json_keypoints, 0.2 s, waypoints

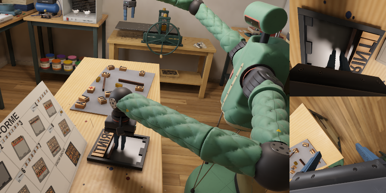R 857 -499 300, 0 0 -100, -22 -98 0, 110. L 632 549 19, 0 0 -100, 100 1 0, 14. Base. Camera 456 1272 652, 11 -87 -48, -98 -17 8
{"right": {"points": [857.6, -498.4, 420.0, 871.6, -435.1, 299.9, 842.7, -561.9, 300.2]}, "left": {"points": [631.7, 548.8, 139.3, 648.6, 549.1, 19.3, 615.0, 548.9, 19.3]}, "base": [0.0, 0.0, 0.000]}

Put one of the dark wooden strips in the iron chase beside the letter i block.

{"right": {"points": [856.9, -498.5, 420.5, 870.2, -434.7, 300.6, 843.3, -561.9, 300.4]}, "left": {"points": [639.5, 547.6, 138.5, 656.5, 549.0, 18.5, 622.9, 548.6, 18.4]}, "base": [0.0, -0.3, 0.000]}
